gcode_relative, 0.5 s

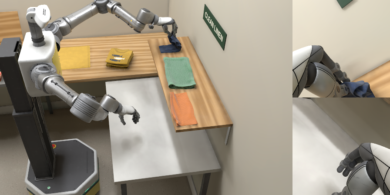R 510 -251 892, 5 2 -100, 96 26 5, 44, tips 14 20 134, 24 81 136, 7 81 135, -11 81 132. L 848 157 1215, 43 0 -90, -90 -8 -43, 0, tips 16 -38 135, 26 -54 136, 6 -56 136, -11 -52 132. Base. Camera 411 -1580 2194, 11 76 -64, 99 -15 0

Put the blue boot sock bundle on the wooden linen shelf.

T1 G91 G1 X0.0 Y0.0 Z0.0 A0.0 B0.0 C0.0 S44.5
T2 G91 G1 X-53.1 Y-3.1 Z-34.5 A7.9 B-2.0 C-14.7 S0.0
